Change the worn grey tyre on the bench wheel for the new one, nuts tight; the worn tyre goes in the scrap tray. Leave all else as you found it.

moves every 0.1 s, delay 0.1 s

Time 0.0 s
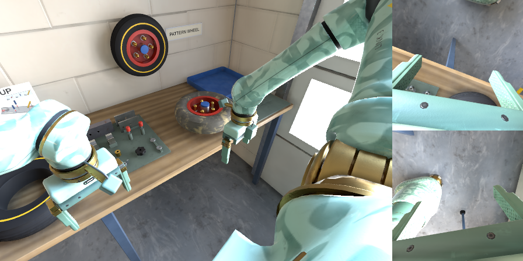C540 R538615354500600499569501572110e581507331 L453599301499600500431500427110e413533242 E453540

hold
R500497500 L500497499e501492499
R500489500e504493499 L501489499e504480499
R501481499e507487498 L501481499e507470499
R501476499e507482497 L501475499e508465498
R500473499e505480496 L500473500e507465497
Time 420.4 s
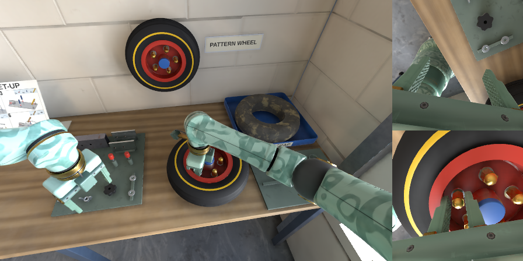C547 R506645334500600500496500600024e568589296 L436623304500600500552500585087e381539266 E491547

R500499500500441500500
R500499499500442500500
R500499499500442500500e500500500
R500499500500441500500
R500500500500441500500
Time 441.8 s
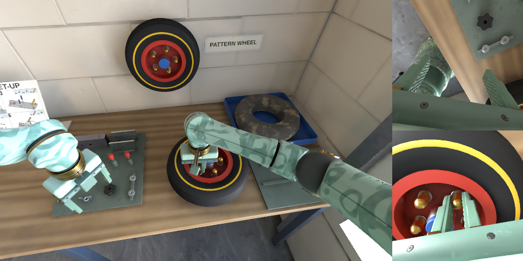C547 R506646334500600500400500499016e569587298 L436623304500600500552500585087e381539266 E491547

R500499500501542500500
R501499500500554500500
R501499500500558500500
R501499500501558500500
R501499500501558500500e498505496
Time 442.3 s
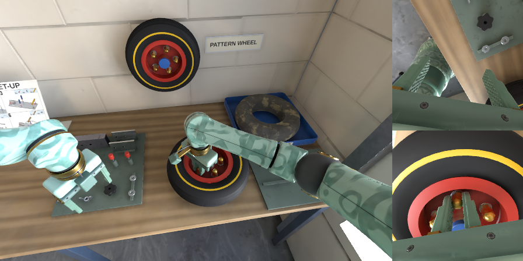C547 R506646334500600500452500588016e569588297 L436623304500600500552500585087e381539266 E491547

R501499499500559500500
R501499499500559500500
R501499499501558500500
R501499499501559500500
R502499498500559500500
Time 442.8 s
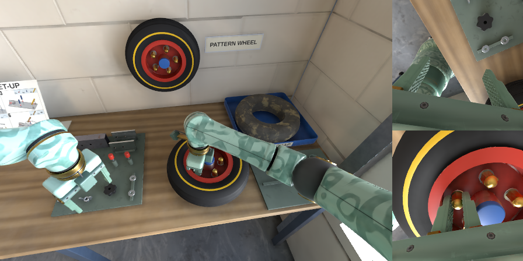C547 R506646334500600500549500587016e568590295 L436623304500600500552500585087e381539266 E491547

R501500498500558500500
R501500498501558500500
R501500498501559500500
R501500498500559500500
R501500498500559500500e497507494
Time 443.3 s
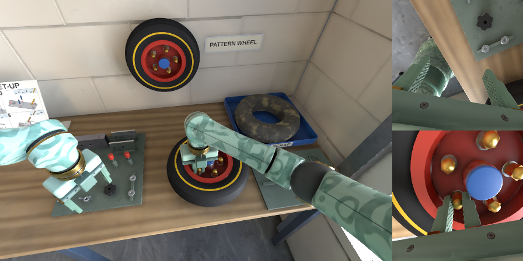C547 R506646334500600500599500483016e567591294 L436623304500600500552500585087e381539266 E491547

R501500498501553500500
R500500498501538500500
R500500498500526500500
R500500498500522500500
R500500498500520500500
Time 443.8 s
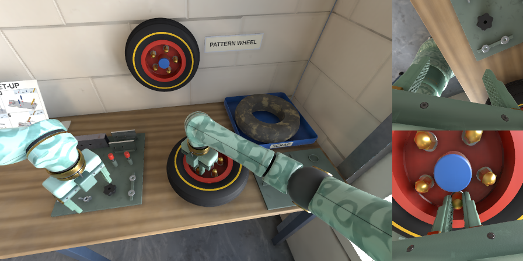C547 R506646334500600500569500428016e565593292 L436623304500600500552500585087e381539266 E491547

R500500498500516500500
R500500498500513500500
R500500498500511500500
R500500498500508500500
hold
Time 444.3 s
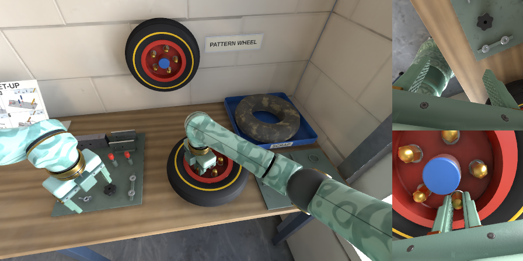C547 R506646334500600500554500416016e565594292 L436623304500600500552500585087e381539266 E491547

hold
R500500498500502500500
R500500498500504500500
R500500498500505500500
R500500498500504500500
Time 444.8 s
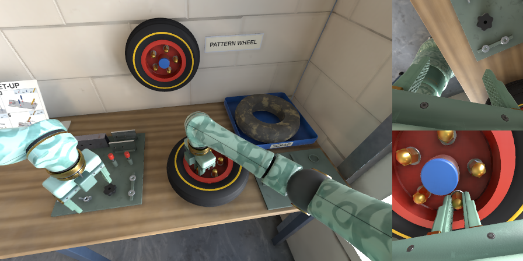C547 R506646334500600500551500414016e565594291 L436623304500600500552500585087e381539266 E491547

hold
hold
R500499499500500500500
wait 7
R500499499500500500510
hold
hold
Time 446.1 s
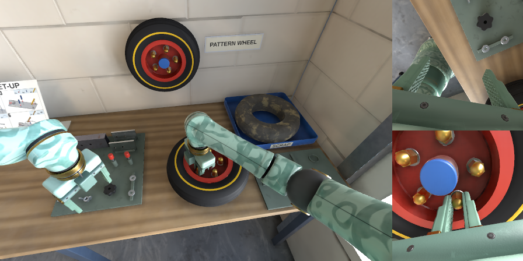C547 R506646334500600500550500413026e565594292 L436623304500600500552500585087e381539266 E491547

R500500500
R500498500
R500489499500501500500
R501478499500498500500
R503467499500487500500
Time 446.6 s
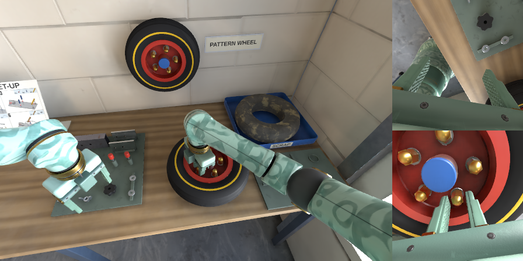C547 R507639334500600500553500415026e566593293 L436623304500600500552500585087e381539266 E491547

R509462499500474500509
R526470497500462500500
R543482495499456500515e540497497
R554491493499453499500e545501489
R558494493499452499509e546501483
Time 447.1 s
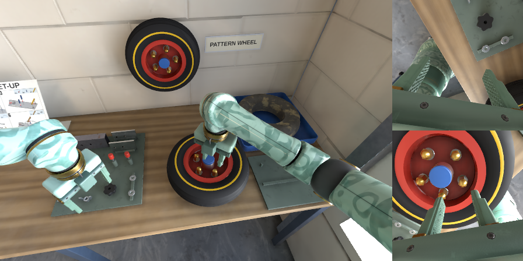C547 R523627332500600501594501467043e582589293 L436622304500600500552500585087e381539266 E491547

R558495493499453499500e545500480
R557495492499453499509e542499477
R558495492499452499500e540497475
R559495493500453499509e543490476
R559495493500453499500e541488474
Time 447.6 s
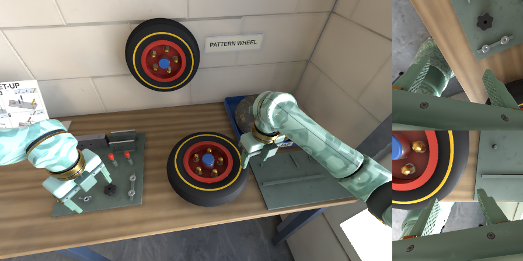C547 R554624328499600501585500553070e606588280 L436623304500600500552500586087e381539266 E491547

R557494493499454499500e533491472
R552495493499457499500e525494473
R546496494500462499510e519496476
R534497496500472499500e513498482
R522498497500483499500e507498490
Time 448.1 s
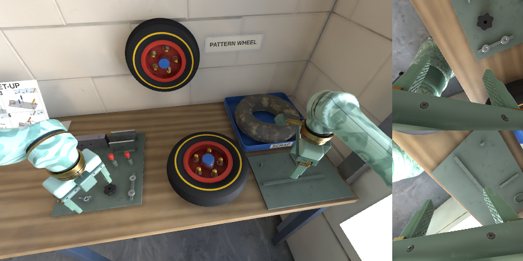C547 R580622325499600500526500597080e619585266 L435623304500600500552500585087e381539266 E491547

R510499498500492499500e503499496
R503499499
hold
R500500500
hold
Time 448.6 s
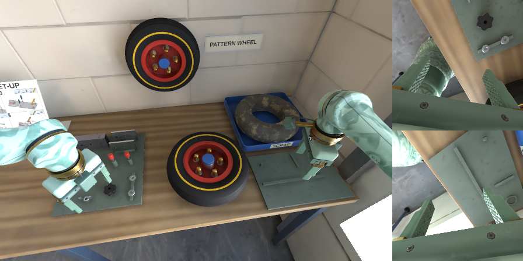C547 R583622325500600500519500598080e620585265 L436623304500600500552500585087e381539266 E491547

hold
hold
hold
hold
hold
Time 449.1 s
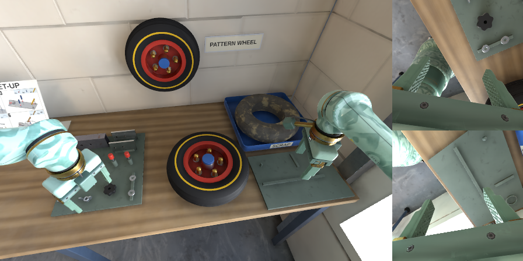C547 R583622325500600500519500598080e620585265 L436623304500600500552500585087e381539266 E491547

done
